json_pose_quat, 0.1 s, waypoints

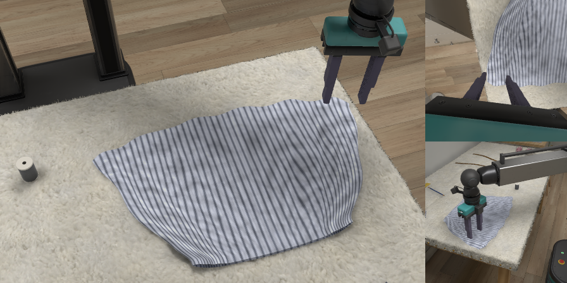R 663 557 68, -2 -4 -100, -28 -96 4, 56. Camera 1272 126 800, -61 17 -77, 29 96 -2
{"arm": {"position": [0.663, 0.557, 0.068], "rotation": [0.020, 0.989, -0.143, -0.005], "gripper": 0.056}}

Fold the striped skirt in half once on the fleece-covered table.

{"arm": {"position": [0.663, 0.563, 0.065], "rotation": [0.016, 0.989, -0.145, -0.005]}}
